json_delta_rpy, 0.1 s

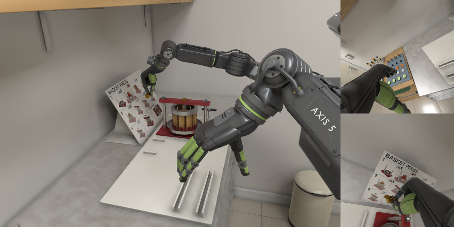R 659 -466 243, 0 1 -100, 87 -49 0, 0, tips 15 40 124, 17 54 125, 6 45 63, -10 42 56, -22 42 51. L 404 247 318, 0 -1 -100, -100 -1 0, 96, tips 15 12 123, 21 -106 124, 4 -106 125, -13 -107 122, -28 -104 102. Base. Camera 436 693 626, 10 -92 -39, -99 -10 -4

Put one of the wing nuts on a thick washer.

{"right": {"position": {"x": -17.2, "y": -26.1, "z": 10.4}, "rotation": {"roll": -0.1, "pitch": 0.0, "yaw": -3.2}}}
